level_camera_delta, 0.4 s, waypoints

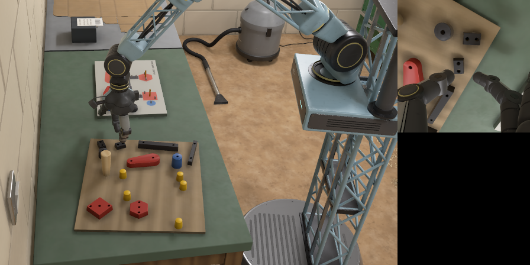R -175 1104 1412, 0 100 0, -43 0 90, 32, tips 0 -29 176, 30 118 163, 0 27 178, -30 123 159. Base. Camera 2031, 5 61 79, 100 -9 0

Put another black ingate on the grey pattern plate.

R500508489499498500501t500500500i500506494m500500500r500503497 B500500500
